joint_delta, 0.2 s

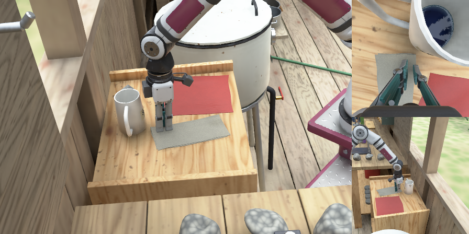R joints 39 39 -18 100 21 41 -36, 664 -428 821, 6 -3 -100, -54 -84 -1, 12. Torso joints 311. Camera 1289 338 1590, -52 -60 -61, -69 71 -10

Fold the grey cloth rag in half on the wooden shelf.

R495478492500490523507529
